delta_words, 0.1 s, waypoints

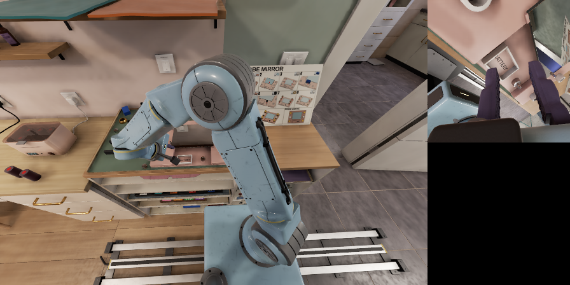R -184 501 324, 30 88 37, 17 -43 89, 31. Base. Camera 578, 0 79 62, 100 0 0

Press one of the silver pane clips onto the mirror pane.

R left 55 up 4 near 27 tipnear 13 ccw 2 tipleft 8 B500500500
